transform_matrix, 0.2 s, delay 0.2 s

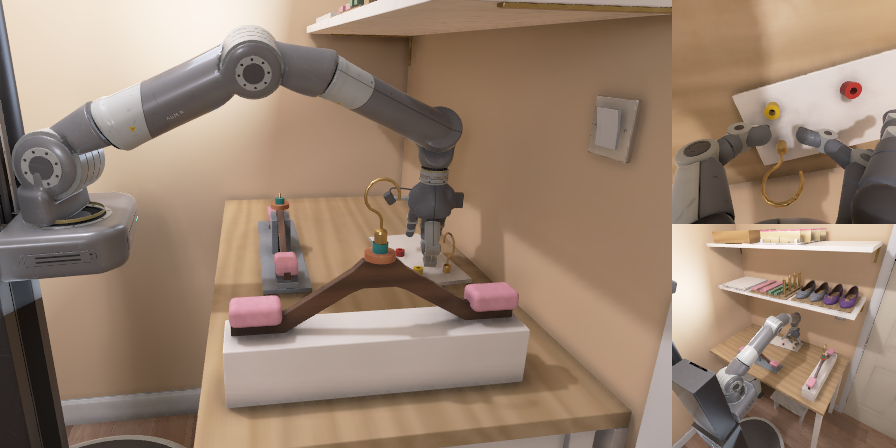R 772 -48 41, 1 3 -100, 33 94 3, 30, tips 0 -28 158, 30 124 157, 0 25 160, -30 121 160. Base. Camera 292 -1016 470, 26 91 -32, 96 -26 2
matrix: -0.944 0.329 0.008 0.772 0.329 0.944 0.031 -0.048 0.003 0.032 -0.999 0.041; gripper: 0.030; thumb: 0.000 -0.028 0.158; index: 0.030 0.124 0.157; middle: 0.000 0.025 0.160; ring: -0.030 0.121 0.160
base: 0.000 0.000 0.000

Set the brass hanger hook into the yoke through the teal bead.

matrix: -0.944 0.329 0.010 0.792 0.330 0.944 0.031 -0.055 0.001 0.033 -0.999 0.030; thumb: 0.000 -0.027 0.158; ring: -0.030 0.125 0.157
